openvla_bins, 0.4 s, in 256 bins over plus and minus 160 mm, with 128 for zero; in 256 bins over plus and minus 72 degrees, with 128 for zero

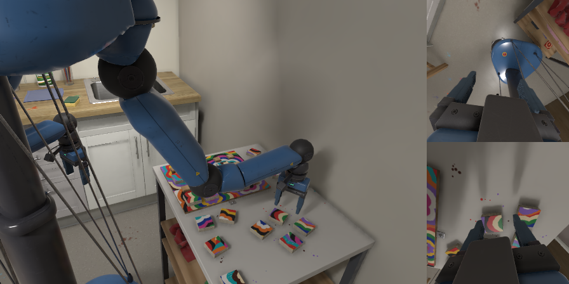R 261 221 981, -6 87 49, 85 30 -43, 66. L -521 129 1072, -4 87 49, 83 31 -47, 94. Base. Camera 1571, 5 -87 -49

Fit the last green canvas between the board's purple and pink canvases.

164 156 102 127 154 143 178 128 128 128 128 128 128 255 128 128 128
